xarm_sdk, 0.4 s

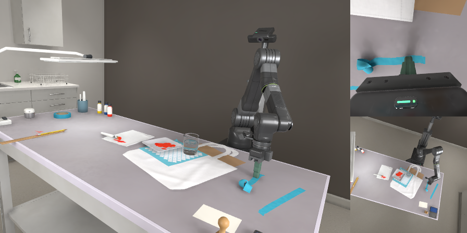R 521 253 13, 0 0 -100, -100 5 0, 0. Camera 1458 490 450, -79 -57 -23, -59 80 7
arm.set_servo_cartesian([521.2, 253.4, 13.3, -180.0, 0.0, -93.1])
arm.set_gripper_position(0)

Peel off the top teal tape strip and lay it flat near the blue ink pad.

arm.set_servo_cartesian([534.9, 253.8, 13.0, -179.8, 0.1, -93.2])
